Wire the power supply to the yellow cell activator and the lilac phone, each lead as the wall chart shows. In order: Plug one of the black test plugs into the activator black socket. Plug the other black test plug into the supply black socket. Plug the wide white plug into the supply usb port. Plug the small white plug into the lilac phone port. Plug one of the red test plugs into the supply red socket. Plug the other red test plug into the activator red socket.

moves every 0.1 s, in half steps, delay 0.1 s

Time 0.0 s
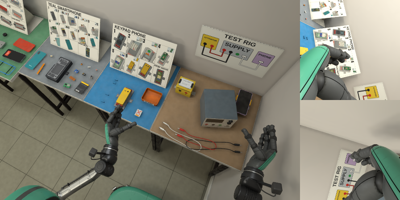C563 R593672310485482597593531520096t515488623i521606624m504606625r487607622l472604602e541717195 L475697334573483566561473425096t515512623i521394624m504394625r487393622l472396602e385714242

hold
Rm500498500
Ri498500500m500481499r500489501l500498501
Ri496500500m500456485r500458494l502476507
Ri495500500m502445462r502437467l506446496
Rm502460457r503450448l507440468
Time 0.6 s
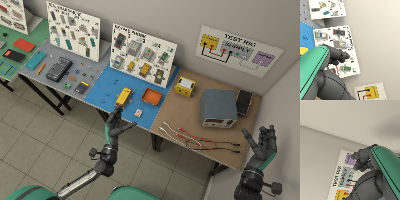C563 R593672310485482597593531520085t515488623i518605624m504571617r487576620l473588608e541717195 L475697334573483566561473425096t515512623i521394624m504394625r487393622l472396602e385714242

Ri498500500m502483470l505463455
Rl501490465
Rm500499494l500500486
Ri500499500m500500495r500501495l500501494
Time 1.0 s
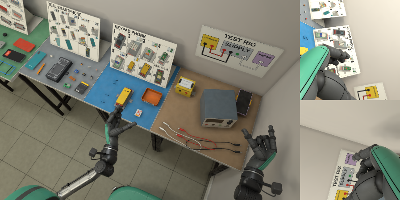C563 R593672310485482597593531520071t515488623i515605624m506543579r490539571l478539564e541717195 L475697334573483566561473425096t515512623i521394624m504394625r487393622l472396602e385714242

R486514497499498502500t500506501i500494501
R462536495496496505500t500511501i500489501
R442556491492494507500t500512501i500486498
R427568489491494509500t500511499i500486492e452506457
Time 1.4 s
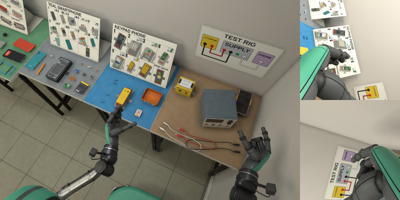C563 R588678310483484597592533521058t515496624i515596625m506543574r490540566l479539560e538718193 L475697334573483566561473425096t515512623i521394624m504394625r487393622l472396602e385714242

R421574488488492510500t500511493i500486485e465498445
R420576490488490510500t500513485i500489486e469494445
R421578493488490505500t500510484i501490491e477492451
R421580497487490503500t501509489i502490497e479494461
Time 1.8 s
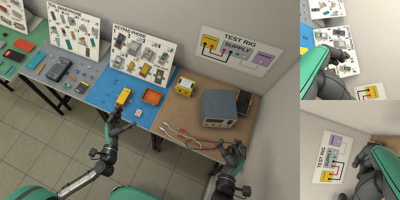C563 R571694308479490597588541524032t516513614i516577609m506543574r490540566l479539560e529718182 L475697334573483566561473425096t515512623i521394624m504394625r487393622l472396602e385714242

R422578504485492499500t501511495i501494499e485494471
R423576511482492496500t501510499i500495500e493494483
R424576518480492490500t500503500i500497500e495498496
R425578526480492486500e496504509
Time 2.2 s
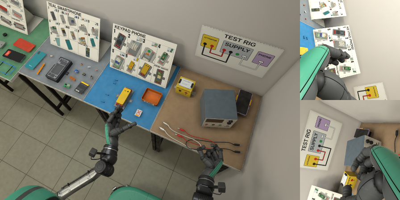C563 R555711309473502596588542524017t517524607i517569608m506543574r490540566l479539560e525717176 L475697334573483566561473425096t515512623i521394624m504394625r487393622l472396602e385714242

R426576533478492482500t500499500e498508521
R427574535475492479500t501503500i500499500e508508533
R429574532475492479500t501504500e514508536
R430578524475492479500t501503499i501496499m500500499r500500499l500500499e519506534
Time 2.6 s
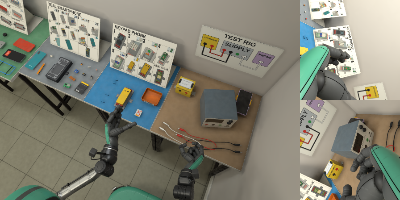C563 R539728316470522593592534522015t517525607i517567608m506543574r490540566l479539560e525718180 L475697334573483566561473425096t515512623i521394624m504394625r487393622l472396602e385714242

R434580512477486480500i500499500m500501500r500500499l501500500e515504523
R436582498479480483500t500503499i500497499e508500511
R440584482482476487500t499500500i500502500m500500501r500500501e500498496
R447584467486472488500
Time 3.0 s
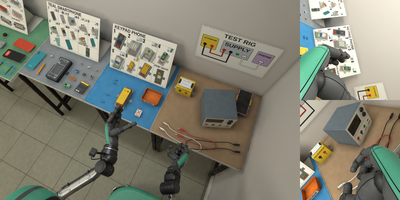C563 R524746317464541584593524528011t518528606i518565607m506544574r490540566l479539559e527719185 L475697334573483566561473425096t515512623i521394624m504394625r487393622l472396602e385714242

R450582457487470491500t500499500
R454580453488468492500
R459572456490470493500
R467560464492474494500
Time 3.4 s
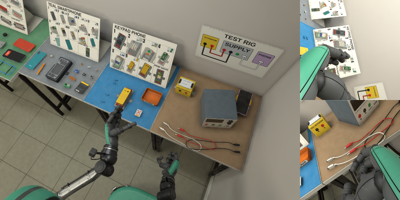C563 R513765308451551570587521545013t517527606i518567607m506543574r490540567l479539560e530718181 L475697334573483566561473425096t515512623i521394624m504394625r487393622l472396602e385714242

R478538476495484496500
R491516491
Re512500503
hold
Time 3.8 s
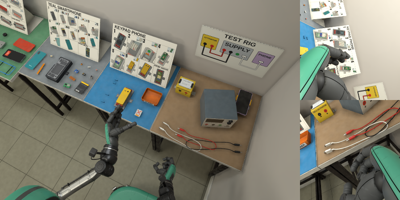C563 R509772304446554564582520553013t517527606i518567607m506543574r490540567l479539560e532717180 L475697334573483566561473425096t515512623i521394624m504394625r487393622l472396602e385714242

hold
hold
hold
B500500499
B501502494
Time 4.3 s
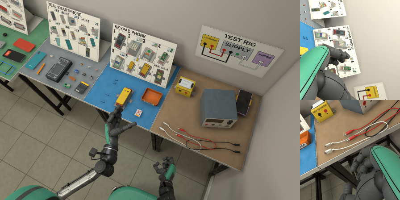C563 R509772304446554564582520553013t517527606i518567607m506543574r490540567l479539560e534717181 L475697334573483566561473425096t515512623i521394624m504394625r487393622l472396602e385714242

B504504485
B507507474
B509509464
B511512455
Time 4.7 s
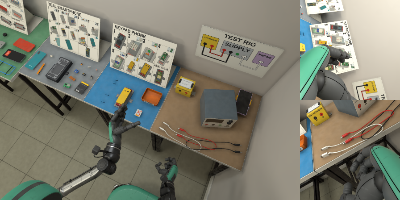C563 R513771304449554567585520548013t517527606i518567607m506543574r490540567l479539560e531717180 L480697336577483562557474422096t515512623i521394624m504394625r487393622l472396602e386714247

B514514446
B516516438
B517517432
B519518427
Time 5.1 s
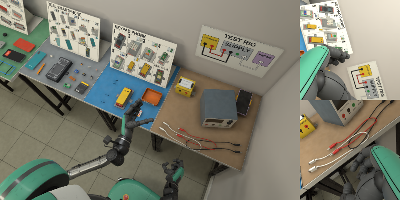C563 R523772303461554575592520533013t517527606i518567607m506543574r490540567l479539560e522717178 L496697340586483548543473414096t515512623i521394624m504394625r487393622l472396602e388714267

R500500500 B520519423
B521520420
B521521418
B521521418
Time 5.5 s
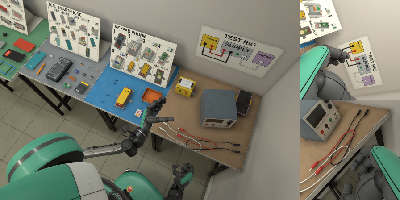C563 R538772299480554581597520511013t517527606i518567607m506543574r490540567l479539560e507717177 L520697341595483527522473406096t515512623i521394624m504394625r487393622l472396602e398714294

B520520421
B520519424
B519518428
B517517433
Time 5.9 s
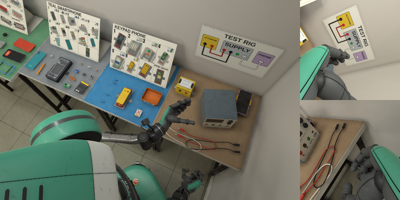C563 R550772292499554584597520488013t517527606i518567607m506543574r490540567l479539560e493717180 L543697337598483504499473404096t515512623i521394624m504394625r487393622l472396602e413714320

B515515440
B513513449
B511511458
B508509467
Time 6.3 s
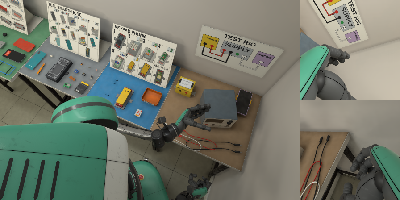C563 R559772285513554583594520472013t517527606i518567607m506543574r490540567l479539560e482717185 L560698331598483488483473405096t515512623i521394624m504394625r487393622l472396602e430714337

B505506477
B503503487
hold
hold
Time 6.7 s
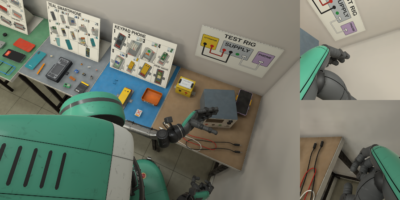C563 R561772282518554582592520466013t517527606i518567607m506543574r490540567l479539560e478717187 L565698328597483482478473406096t515512623i521394624m504394625r487393622l472396602e437714342

hold
hold
hold
hold
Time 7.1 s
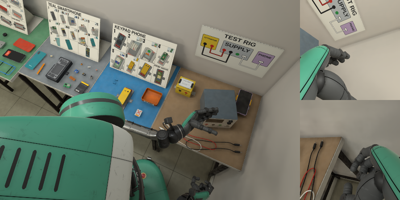C563 R561772282518554582592520466013t517527606i518567607m506543574r490540567l479539560e478717187 L565697327597483482478473406096t515512623i521394624m504394625r487393622l472396602e437714343

R500510500e466514528 L500510500e496512489
R500526500e437534556 L500526500e493532479
R498542499e433546563 L498542499e492548476
R498546499e447548559 L497548501e493552479
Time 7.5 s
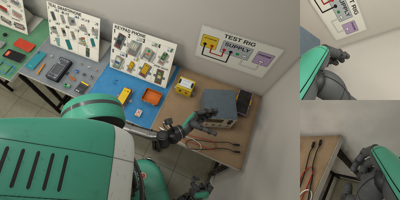C563 R561776282518554582592520467013t517527606i518567607m506543574r490540567l479539560e472720193 L565702327597483482478473406096t515512623i521394624m504394625r487393622l472396602e436717340

R500542500e457542552 L499542502e494550481
R502528501e464532547 L502528501e497540483
Re472514540 L503512499e498522486
hold
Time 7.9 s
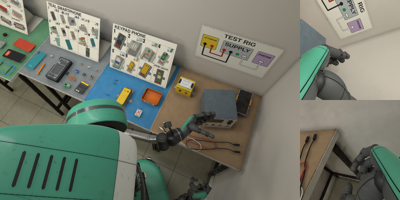C563 R561784282518554582592521467013t517527606i518567607m506543574r490540567l479539560e462729204 L565710328597483482478473406096t515512623i521394624m504394625r487393622l472396602e435727336

L498496499
R500502500
R500502500
hold
Li499500500m500507500r500502500
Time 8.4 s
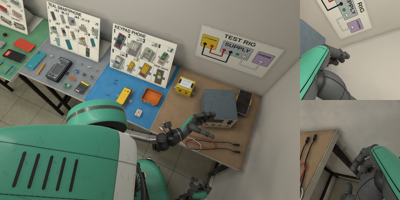C563 R561783282518554582592520467013t517527606i518567607m506543574r490540567l479539560e461729207 L565709327597483482478473406096t515512623i521394624m504394625r487393622l472396602e434728335

Li497500500m500533494r500520501l501508504
Li495500500m501555473r501551487l503537506
Li495500500m502550457r502562457l507561486
Lm502526461r502541448l506552460
